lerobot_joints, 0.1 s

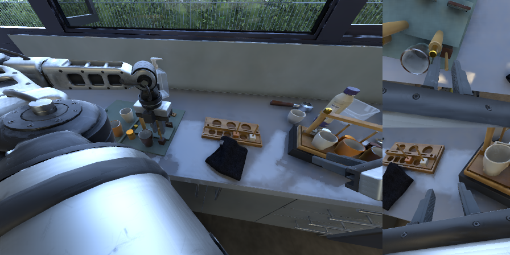R joints 100 46 -118 108 -86 14 -4, 502 -53 123, 40 71 -58, 87 -49 0, 41. L joints 80 110 -87 138 -93 83 63, 232 392 88, 1 1 -100, 57 -82 0, 21. Torso joints 414. Base. Head 48 45. Camera 95 60 440, 48 52 -71, 74 -67 0
{"right_j1.pos": 100.4, "right_j2.pos": 46.0, "right_j3.pos": -117.7, "right_j4.pos": 107.9, "right_j5.pos": -85.8, "right_j6.pos": 13.8, "right_j7.pos": -3.8, "right_grip.pos": 37, "left_j1.pos": 79.9, "left_j2.pos": 109.9, "left_j3.pos": -87.1, "left_j4.pos": 137.9, "left_j5.pos": -93.1, "left_j6.pos": 82.8, "left_j7.pos": 63.3, "left_grip.pos": 19, "t1.pos": 414.0, "forward.pos": 0.0, "left.pos": 0.0, "turn_left.pos": 0.0, "pan.pos": 47.6, "tilt.pos": 45.0}

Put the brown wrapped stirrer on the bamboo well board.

{"right_j1.pos": 100.4, "right_j2.pos": 46.0, "right_j3.pos": -117.7, "right_j4.pos": 107.9, "right_j5.pos": -85.8, "right_j6.pos": 13.8, "right_j7.pos": -3.8, "right_grip.pos": 37, "left_j1.pos": 78.0, "left_j2.pos": 109.4, "left_j3.pos": -89.6, "left_j4.pos": 137.6, "left_j5.pos": -96.0, "left_j6.pos": 79.4, "left_j7.pos": 63.8, "left_grip.pos": 19, "t1.pos": 414.0, "forward.pos": 0.0, "left.pos": 0.0, "turn_left.pos": 0.0, "pan.pos": 47.6, "tilt.pos": 45.0}
